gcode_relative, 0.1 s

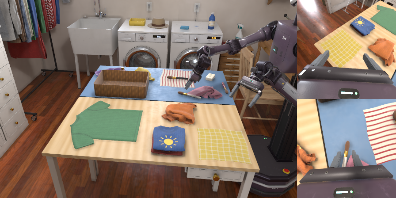R 689 -19 72, 44 -11 -89, -24 -97 0, 34. L 480 390 208, 58 40 -71, 57 -82 0, 110. Base. Camera 975 1482 870, -1 -86 -51, -100 1 0

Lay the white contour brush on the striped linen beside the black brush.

T1 G91 G1 X2.3 Y-0.4 Z-4.3 A-0.1 B0.1 C-2.0 S34.1
